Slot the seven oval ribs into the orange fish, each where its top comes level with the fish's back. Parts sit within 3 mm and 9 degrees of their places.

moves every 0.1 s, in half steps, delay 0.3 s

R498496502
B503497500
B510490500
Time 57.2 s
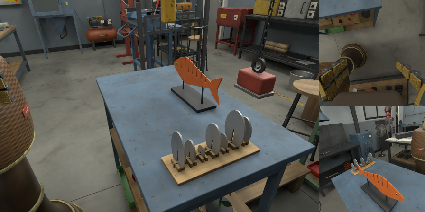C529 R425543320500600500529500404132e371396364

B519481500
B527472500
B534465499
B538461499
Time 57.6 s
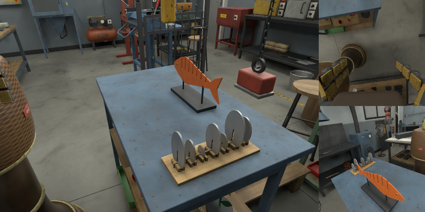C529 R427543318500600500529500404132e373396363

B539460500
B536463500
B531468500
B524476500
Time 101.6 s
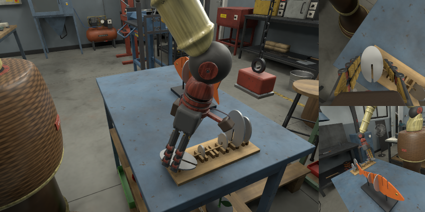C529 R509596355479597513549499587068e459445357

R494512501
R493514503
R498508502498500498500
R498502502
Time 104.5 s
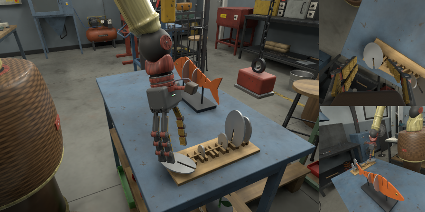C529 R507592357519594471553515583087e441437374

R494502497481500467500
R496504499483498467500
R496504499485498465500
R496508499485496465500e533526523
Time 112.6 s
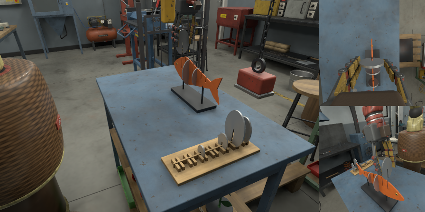C529 R525547488493599515592500540068e450434424

R497554495
R498550498
R500536498
R498534498
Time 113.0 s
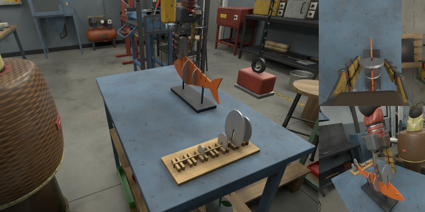C529 R526557488493599515592501540068e452438425

R496536497
R498546498
R498550498
R498540498
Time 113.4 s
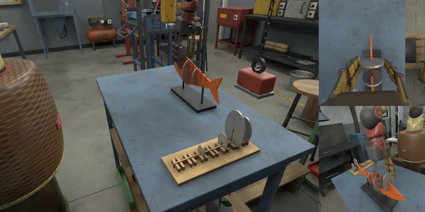C529 R526567488492599515592501540068e455444427

R498522498
R498504498
hold
hold
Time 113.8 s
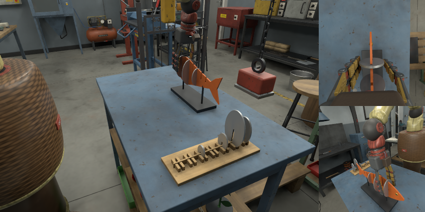C529 R526578488493599515592501540068e457450428

R498498498500500500510
hold
hold
hold
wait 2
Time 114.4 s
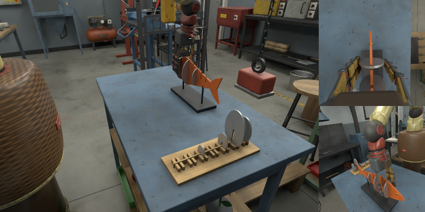C529 R526579488493599515592501540068e457451428

R497484495
R497468495
R499442496500500500515
R499418492
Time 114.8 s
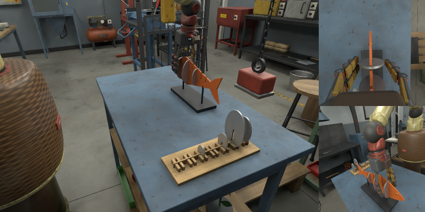C529 R526579488493599515592501540078e457451428

R503410478500508500500
R509420455498524502500
R515444427495534503500
R522462408496536501500
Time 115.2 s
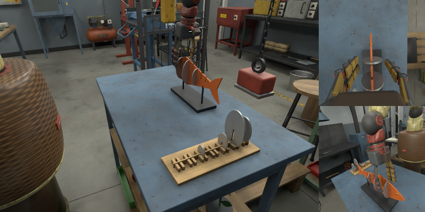C529 R526569487493599515592501540078e455445427

R525478393496538501500
R525488389495538503500
R525496389493538503500
R525502389493538503500
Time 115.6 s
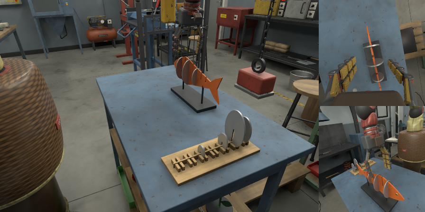C529 R529557474495599515598502520093e453434418

R525504389494538501500
R525506389496538501500
R525510389496538501500
R527512389494536501500
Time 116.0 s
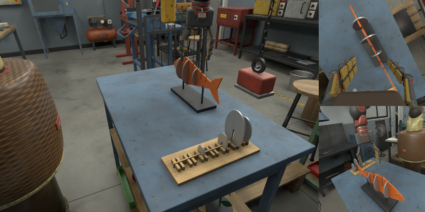C529 R534556454497599513600504495093e455430407

R525514389494536501500
R525516391496538501500
R523516390496538501500
R523518390494538501500
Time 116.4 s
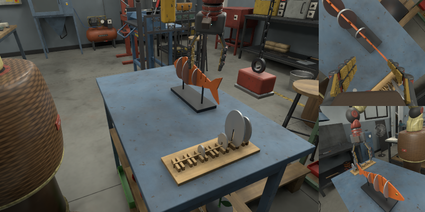C529 R541558428499600510593504464093e458429397

R525520391494538501500
R525522391494538501500
R524520398494536501500
R520520410496536501500
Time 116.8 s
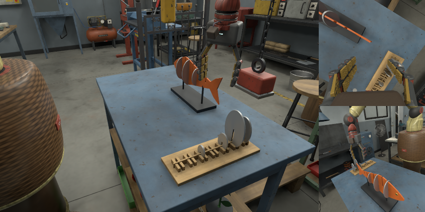C529 R547563405500600507580504440093e462431386

R515514429496538501500
R509508453494538501500
R504502476494530501500
R499498492
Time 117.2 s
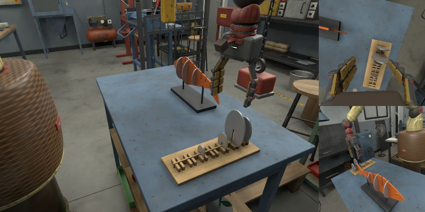C529 R552568383500600504560503420093e466437377

hold
hold
hold
hold
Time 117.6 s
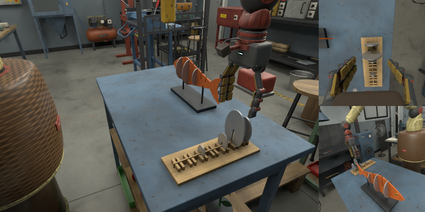C529 R554570376499600501542501409093e468439374

R495496503
hold
hold
hold
R498512500
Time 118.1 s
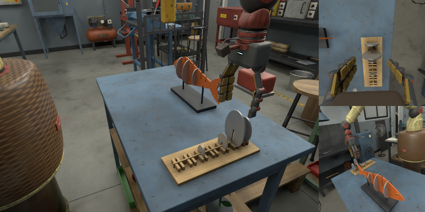C529 R554570377499600501543501410093e468439374

R498532500
R498558500
R498572500
R496572499
R496556499
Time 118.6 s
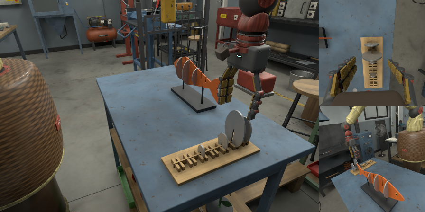C529 R554572377499600501543501410093e469441374

R498536502
R496520501
R498506502
hold
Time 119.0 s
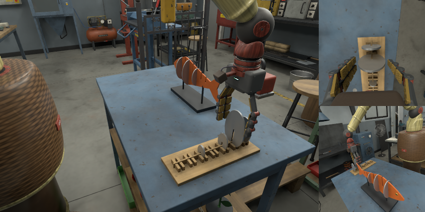C529 R554588376499600501543501410093e473450375

R498498500
R498496500500500500474
hold
hold
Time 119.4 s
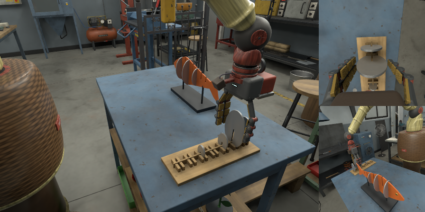C529 R554591377499600501543501410093e474453375

hold
hold
hold
hold
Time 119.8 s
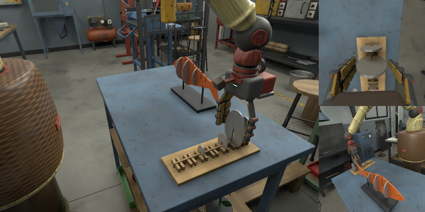C529 R554591376499600501543501410090e474453375

hold
hold
hold
R496480501
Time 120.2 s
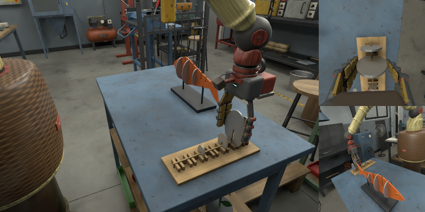C529 R554591376499600501543501410080e474453375

R496460501
R497426504
R496404510500498500500
R492396527500486500500
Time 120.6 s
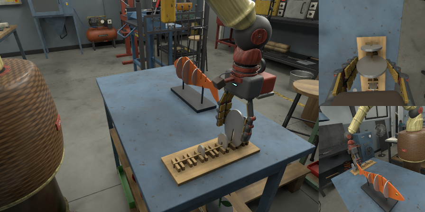C529 R554589376499600501543501410080e474452375

R486404550500470500500
R480420574500462500500
R478434588500462500500
R475446595500462500500
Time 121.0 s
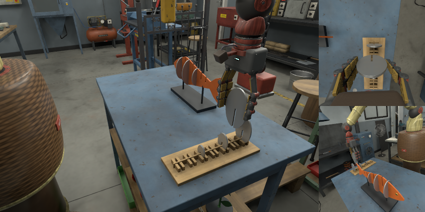C529 R553571380499600501549501413080e469441376

R475450599500462500500
R472456601500462502500
R472460601500462500500
R474464601502462500500
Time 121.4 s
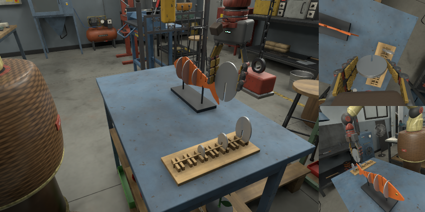C529 R549559398500600500571500430080e462431384

R472466601502462500500
R472470601502462500500
R474470601500462500500
R474472601500462500500
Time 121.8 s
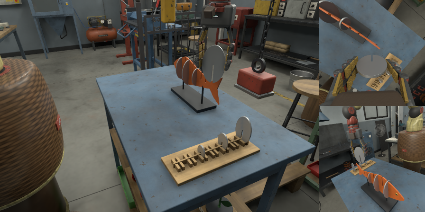C529 R543551420499600499588500453080e457427395

R474476601502462500500
R472480601502462500500
R472478601502464500500
R472480601502464500500
